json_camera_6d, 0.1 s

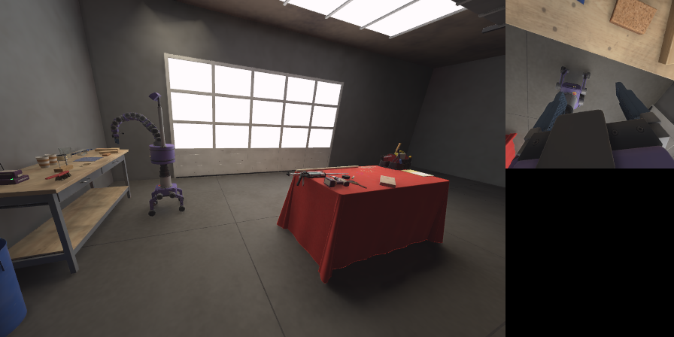R -1959 -372 2436, -5 96 29, -74 -23 63, 94. Base. Camera 624, 5 -96 -28
{"arm": {"position": [-1.959, -0.372, 2.436], "rotation": [-0.670, 0.179, -0.721, -0.741, -0.228, 0.632], "gripper": 0.094}, "base": [0.000, 0.000, 0.000]}

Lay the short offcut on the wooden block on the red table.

{"arm": {"position": [-1.959, -0.373, 2.436], "rotation": [-0.670, 0.180, -0.721, -0.741, -0.229, 0.631], "gripper": 0.094}, "base": [0.032, -0.048, -0.019]}
